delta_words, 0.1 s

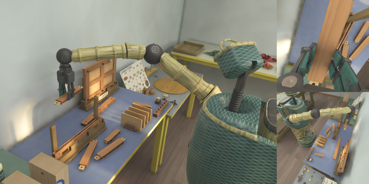R -350 697 1239, 0 100 0, 93 0 -37, 41. Base. Camera 995, 4 46 89, 100 -8 0

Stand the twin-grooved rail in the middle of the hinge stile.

R left 1 down 1 away 1 tipaway 0 close 14 B467500500
